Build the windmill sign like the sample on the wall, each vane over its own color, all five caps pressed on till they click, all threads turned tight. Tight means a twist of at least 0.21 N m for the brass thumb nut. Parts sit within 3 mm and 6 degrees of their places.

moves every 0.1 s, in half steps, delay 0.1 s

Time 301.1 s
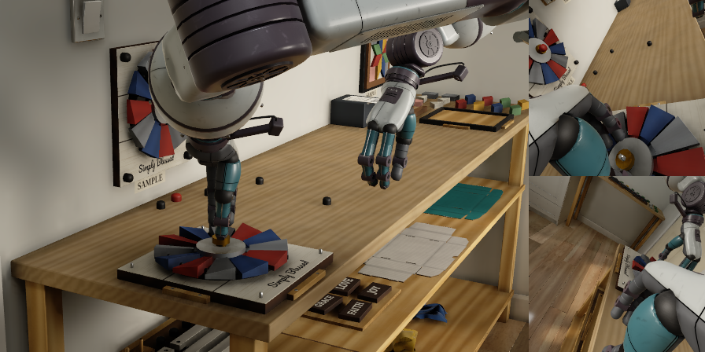C515 R559606629500600500442500418041t522527653i529588655m506589655e651499713 L485614582500600500505500400043t522474654i534411655m509411655e493521449

L500504500t499500500i500500499m500501500
Lt500500501i500499500m500499500
L501504498t500501500
hold
L501504498
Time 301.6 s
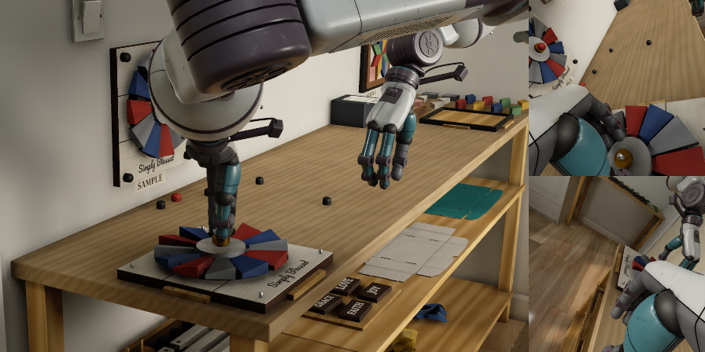C515 R559606629500600500442500418041t522527653i529588655m506589655e651499713 L485615581500600500505500400040t521472653i534412654m509412655e493521449

hold
L502504501
L502504501
L500512500
L498518499
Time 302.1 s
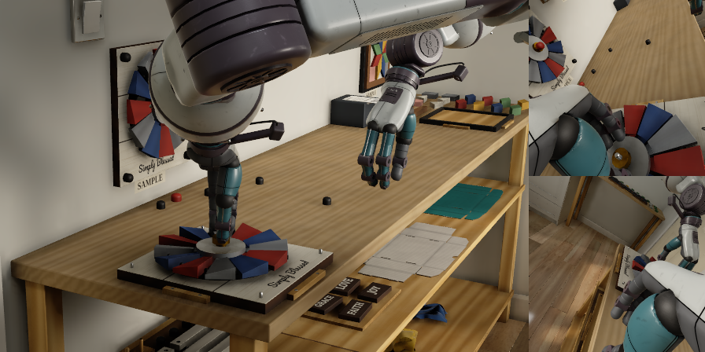C515 R559606629500600500442500418041t522527653i529588655m506589655e651499713 L486616581500600500505500400040t521472653i534412654m509411655e493521449

L500520500
L500518500
hold
L500504500
hold
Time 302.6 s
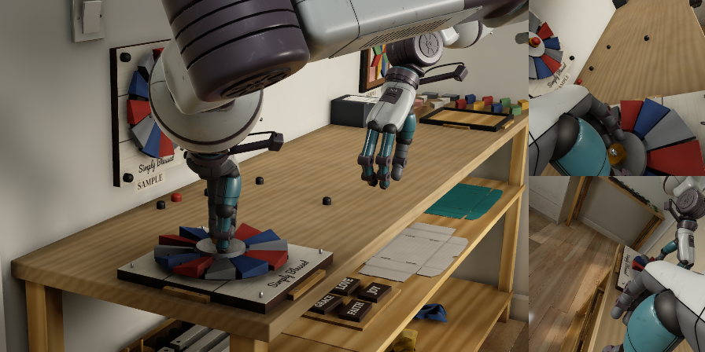C515 R559606629500600500442500418041t522527653i529588655m506589655e651499713 L485620581500600500505500400040t521472653i534412654m509412654e493523450

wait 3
L499500502
Lt500500501
hold
hold
Lt500501500
hold
L499506502
L499508504t500497500m500502500
Lt500494500i500503501m500505500
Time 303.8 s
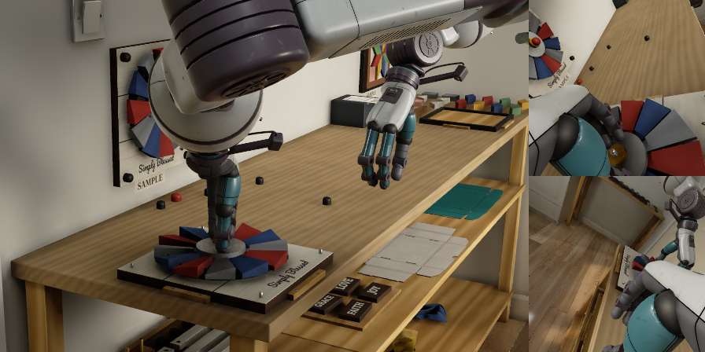C515 R559606629500600500442500418041t522527653i529588655m506589655e651499713 L485620582500600500505500400041t522473654i534412654m509412654e493523450

L499508502
Lt500493499i500504500m500505500
Lt500493499i500506499m500505500
Li500507499m500505500
Li500501500m500505500
